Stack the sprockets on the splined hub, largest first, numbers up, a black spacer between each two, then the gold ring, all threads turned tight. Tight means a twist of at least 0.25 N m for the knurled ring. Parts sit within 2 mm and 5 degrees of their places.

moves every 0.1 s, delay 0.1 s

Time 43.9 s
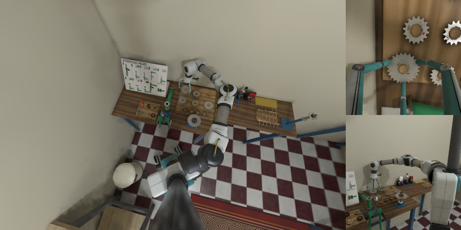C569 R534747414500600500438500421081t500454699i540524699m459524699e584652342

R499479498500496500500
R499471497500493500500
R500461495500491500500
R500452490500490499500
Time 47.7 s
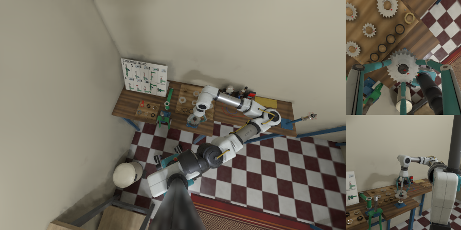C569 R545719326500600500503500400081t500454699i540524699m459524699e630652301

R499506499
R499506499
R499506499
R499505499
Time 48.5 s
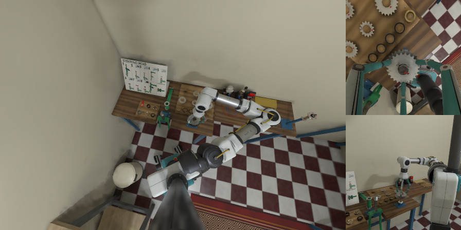C569 R545724326500600500503500400081t500454699i541524699m459524699e630652301

R499506499
R499505499
R499505499
R499504499
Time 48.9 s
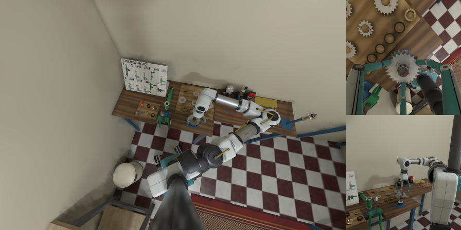C569 R545726326500600500503500400081t500454699i540524699m459523699e630652301

hold
hold
hold
hold
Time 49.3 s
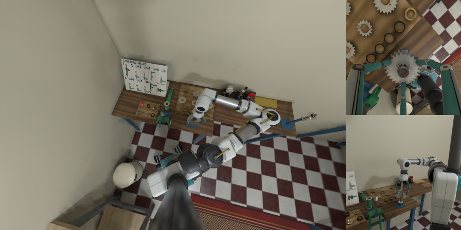C569 R545727326500600500503500400081t500454699i540524699m459524699e630653301

R499498498t500506499i491494499m509495499
R499497498t500499500i498498500m502499500
Rt500493500i506503500m495503500
Rt500490500i508505500m492505500
Ri508505500m492505500
hold
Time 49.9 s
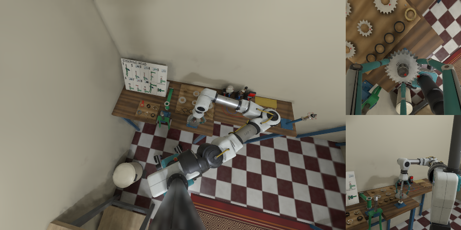C569 R545727326500600500503500400096t500445699i547527699m453527699e630653301

hold
hold
R500490499t500503500i497498500m503498500
R499482501t500509500i492496500m507496500
R496474507500501500500t500513500i489494500m511494500
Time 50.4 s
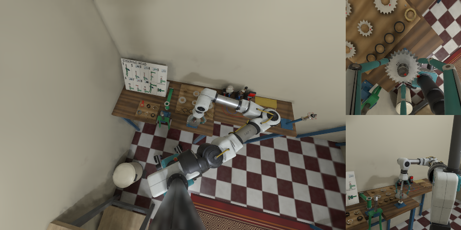C569 R545725326500600500503500400096t500445699i547527699m453527699e630652301

R491472514500503500500t500512500i490494500m511494500
R486476524500504500500t500512500i490494500m510494500
R483482531500505500500t500512500i490494500m510494500
R481489535500506500500t500511500i490494500m510494500
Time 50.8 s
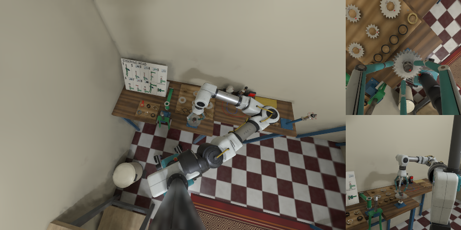C569 R543718331500600500500500400064t500463699i534520699m466520699e628651304

R480494537501506500500t500503499i496497499m505497499
R479499538501506500500t500504499i494497499m506497499
R479504538501505500500t500499500i500500501m500500501
R480510536501505500500t500504500i496498500m504497500
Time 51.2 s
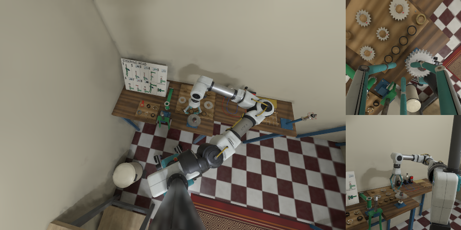C569 R537716343500600500494500400046t500471698i525515699m475515699e621648313

R482517534501505500500t500500501i500500501m500500501e481489521
R485525528501506500500t500502500i496498499m504498499e483491517
R487531524501506500500t500499500i501500500m499501500e486494514
R491537517501506500500
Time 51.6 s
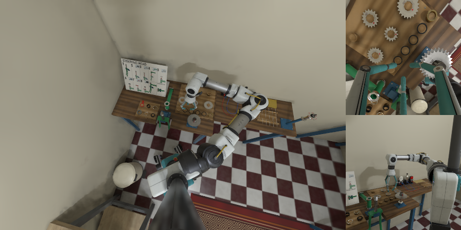C569 R532722353500600500488500401042t500472699i523514699m477513699e615645320

R493540513501506500500t500499501
R496542508501505500500
R497542504501505501500
R498538501500505501500
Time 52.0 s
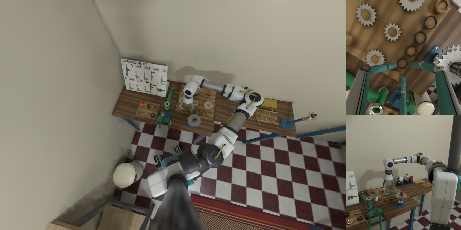C569 R530735357501600500483500402045t500471700i525514699m475514699e611646324

R499532500500505501500
R499524499500504500500
R499517499
R499511499
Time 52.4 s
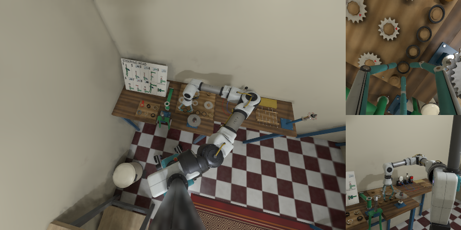C569 R530745358500600500478500403045t500471700i525514699m475514699e610649326

R499506499
hold
hold
hold
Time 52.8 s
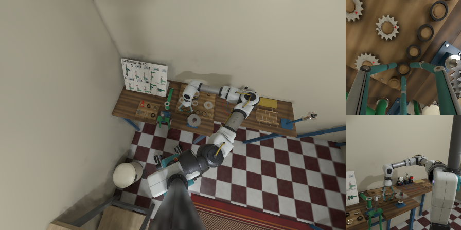C569 R530747358500600500477500403045t500471700i525514699m475514699e609650326

R500499499
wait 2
Rt500506499i496498500m504498500
hold
Rt500505500m504498500
Rt500501500
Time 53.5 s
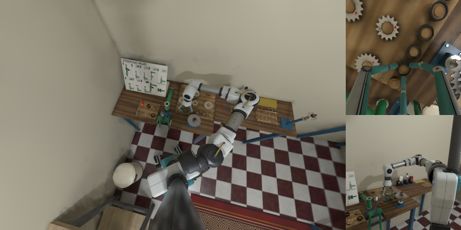C569 R530747358500600500477500403038t500475699i522513699m478513699e609650326

Rt500503499i495497499m505497499
hold
Rt500504499i495497499m505497499
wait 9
R500498499
R500496498
R500492498
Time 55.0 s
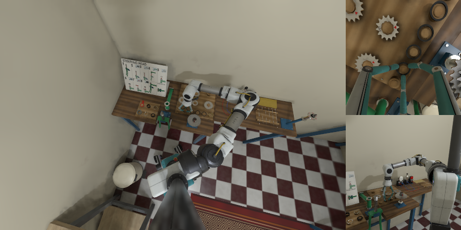C569 R530747358500600500477500403032t500479698i520511699m480511699e609650326

R499487498
R499480499e503493497
R499472499e504491496
R500462498e506489494
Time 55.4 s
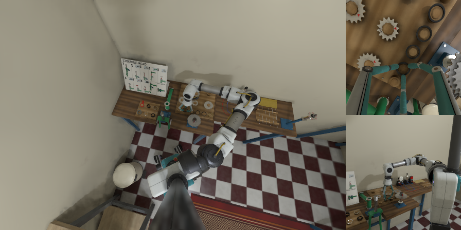C569 R530744358500600500477500403032t500478699i520511699m481511699e610649326

R501452495e508488492
R503444490
R506440484
R512443473
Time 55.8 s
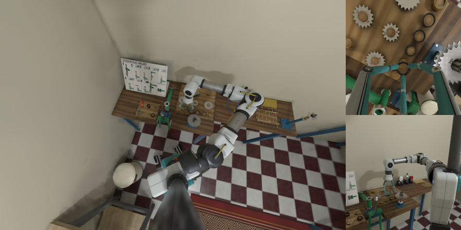C569 R530731357500600500477500403032t500478699i520511699m481511699e611645323

R517450463
R523464452
R526478446
R526489446
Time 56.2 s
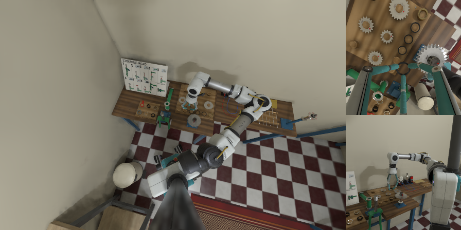C569 R535716348500600500477500403032t500478699i520511699m481511699e618644317

R524496450
R519500458
R515503466
R510506475
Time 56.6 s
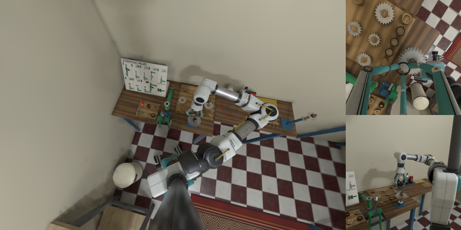C569 R542713333500600501477500403032t500478699i520511699m481511699e626649306

R507508483
R504508490
R501506495
hold
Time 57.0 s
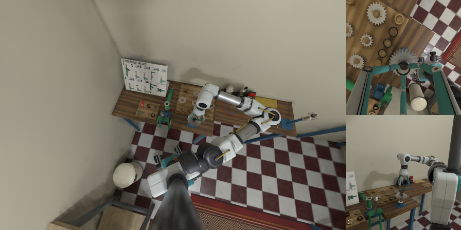C569 R545716327500600500477500403032t500478699i520511699m481511699e629651301

hold
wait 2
R500500499
R500501498
R500503498
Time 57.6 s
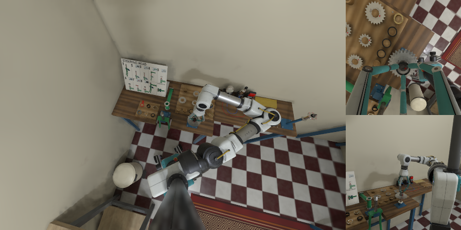C569 R545717326500600500477500403032t500478699i520511699m481511699e629651301

R500505498
R500506499
R499506499
R499506499
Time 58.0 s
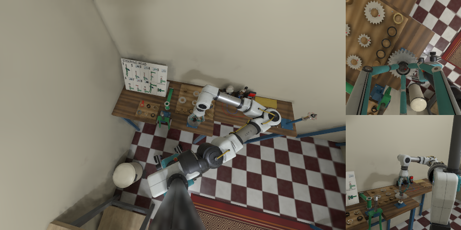C569 R545718326500600500477500403032t500478699i520511699m481511699e630651301

R499506498
R499507498
R500507498
R500506499
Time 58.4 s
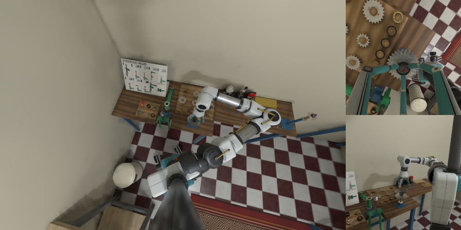C569 R545721326500600500477500403032t500478699i520511699m481511699e630652301

R499505499
R499504499
hold
hold
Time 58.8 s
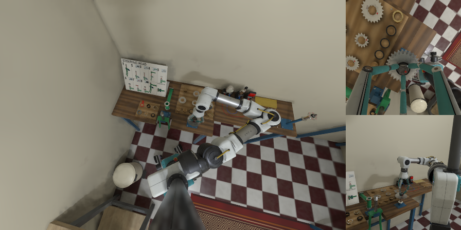C569 R545723326500600500477500403032t500478699i520511699m480511699e630652301

hold
R500498498
R500497498t500499500i499500499m501499499
Rt500496501i502502500m497502500
R499498499t500494501i505504501m495503500
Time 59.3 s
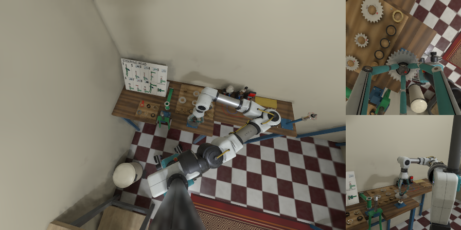C569 R545723326500600500477500403032t500477699i519511698m480511699e630652300

Rt500494501m495503501
Rt500497500
hold
Ri501500500
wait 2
R502491501t500495500i505503500m495503500
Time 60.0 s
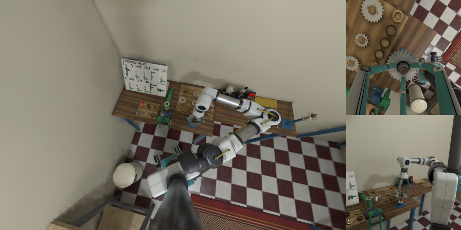C569 R545723326500600500477500403045t500471699i525514700m475514700e630652301

R505484505500501500500t500489500i509505500m490506500
R511480512501505500500t500485500i513508500m487508500
R518481519500510500500t500484500i514508500m486508500
R527486529500513500500
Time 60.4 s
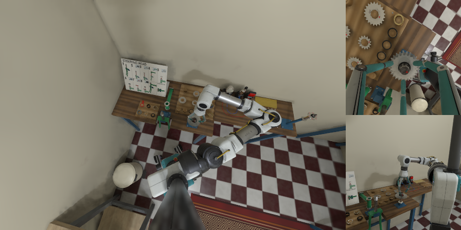C569 R547719328500600500475500403072t500457699i536521700m464521700e630652300

R534491536500515500500
R539495542500516500500e509509480
R542497545501516500500e507509484
R543499546501516499500e505507488
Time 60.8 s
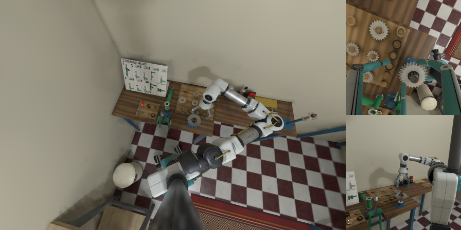C569 R558716340499600500460499408087t500450699i543525700m457525700e633654295

R543500546501516499500e503505491
R543504546501517499500e501502496
R542509545501517499500e500502499
R540518543501517499500
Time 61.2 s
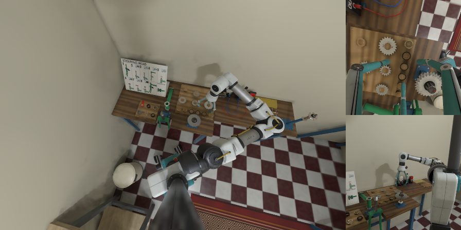C569 R571717354499600500445499417087t500450699i543525700m457525700e634655292

R538527540501516499500
R532537534501516500500
R526546527501516500500
R518550518501516500500
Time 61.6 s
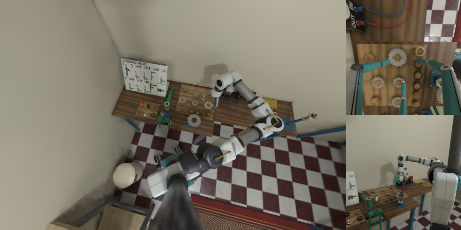C569 R582725366500600499431499427087t500450699i543525700m457525700e633655293

R512551511501516499500
R506544505501516499500
R502536501501516499500
R500526500501512500500
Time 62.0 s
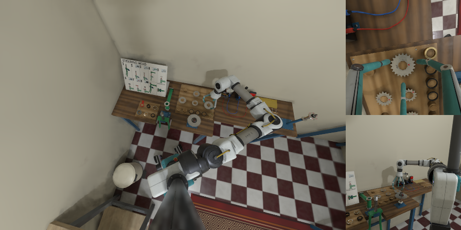C569 R586741370500600499420500440087t500450699i543525700m457525700e632655294

R500518499
R500511498
hold
R499502498
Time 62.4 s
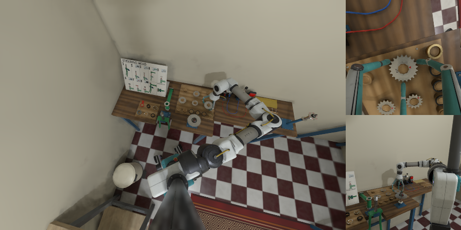C569 R586747370500600500415500447087t500450699i543525700m457525700e632655295

hold
hold
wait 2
Rt500505500i496498500m504498500
hold
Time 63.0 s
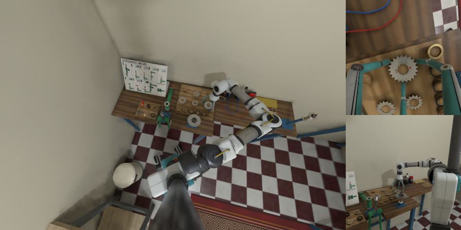C569 R586747370500600500415500447087t500450699i543525700m457525700e632655295

Rt500505500i496497500m504498500
Rt500501500i499500500m501500500
Rt500505499i494496499m506496499
Rt500508499i490495499m510494499
hold
Rt500508500i490494499m510494499
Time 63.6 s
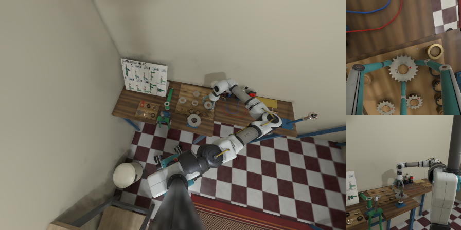C569 R586747370500600500415500447076t500456699i539522699m461522699e632655295

Rt500508500i489494499m511494499
Rt500508499
hold
Rm511494498
hold
R500500499
R500498499
R500494499
R500490499
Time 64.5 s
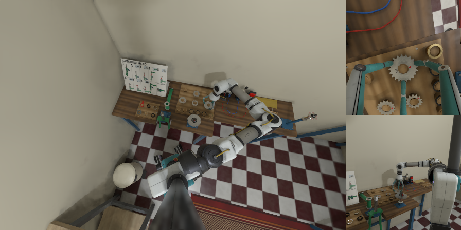C569 R586747370500600500415500447070t500459699i536521699m464521699e632655296

R499483498
R499476498
R498467497
R497457496
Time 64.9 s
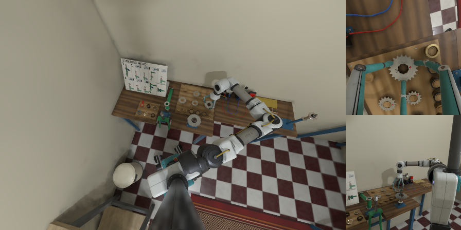C569 R586742370500600500415500447070t500459699i536521700m464521699e632655295

R492448492
R486443485
R478444476
R471450467
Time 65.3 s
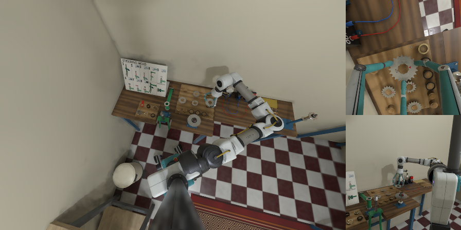C569 R584727368500600501415500447070t500459699i536521700m464521699e633655293

R464460459
R459471454
R455481450
R454489448
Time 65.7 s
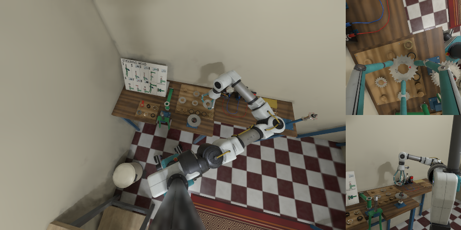C569 R573716356500600501415501447070t500459699i536521700m464521699e634654292

R453494447
R453497447
R455498450
R459499454
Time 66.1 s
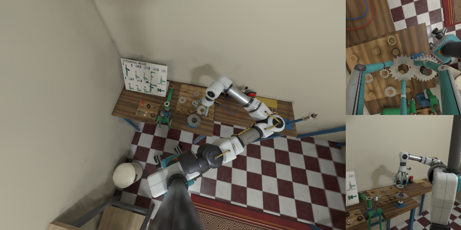C569 R559714341500600501415501447070t500459699i536521700m464521699e633653293

R465500461
R471502467
R479505475
R485508482
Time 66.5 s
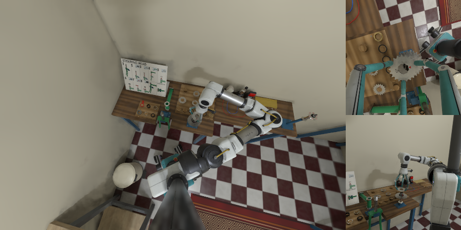C569 R548714329500600501415501447070t500459699i536521700m464521699e631652299

R491508489
R495507494
hold
R499502498
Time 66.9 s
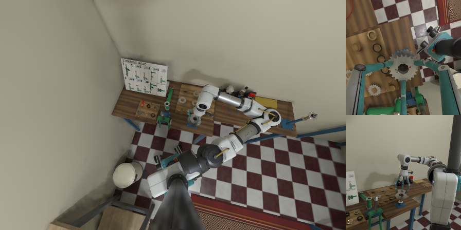C569 R545717326500600500415500447070t500459699i536521700m464521699e630651301

hold
hold
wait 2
R499500499
R499501499
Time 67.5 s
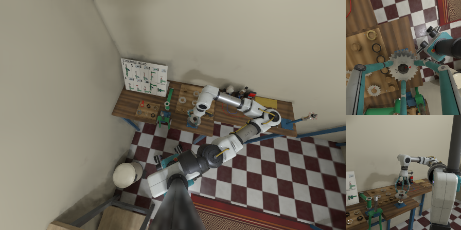C569 R545718326500600500415500447070t500459699i536521700m464521699e630652301

R499504499
R499505499
R499506498500501500500
R499506498
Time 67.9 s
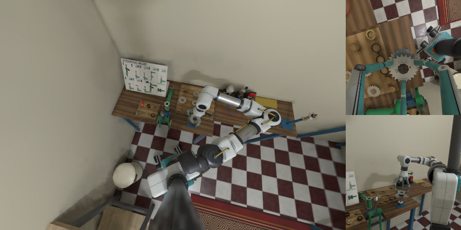C569 R545719326500600500415500447070t500459699i536521700m464521699e630652301

R500506498
R500507499
R500507499
R499507499
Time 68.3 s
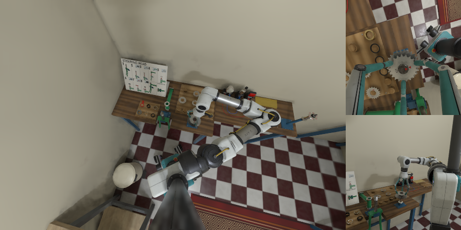C569 R545722326500600500415500448070t500459699i536521700m464521699e630652300

R499507499
R499506499
R499506499
R499504499
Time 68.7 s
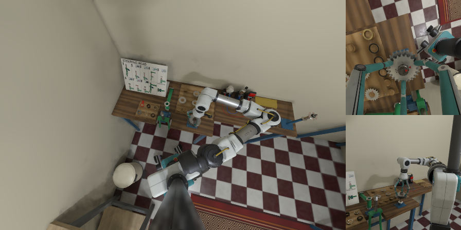C569 R545724326500600500415500448070t500459699i536521700m464521699e630652300

hold
R499501498
hold
hold
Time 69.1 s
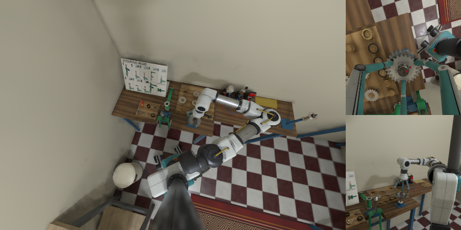C569 R545725326500600500415500448070t500459699i536521700m464521699e630653300

hold
R500498499t500506499i491494498m509495498
R500497499t500500501i497498499m502499499
Rt500493501i505502500m495503500
Rt500491500i508504500m492504500
R499498499i508505500m492504500
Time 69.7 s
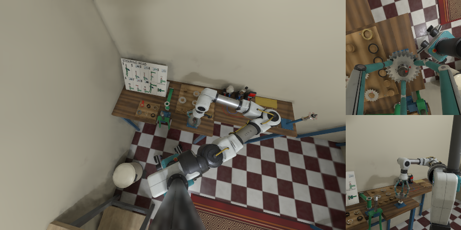C569 R545725326500600500415500448076t500455700i538522699m462522699e630653300

Ri504502500m496502500
Rt500499500
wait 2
R499490499t500506500i495497500m505497500
R499482502500499500500t500512500i490495500m510494500
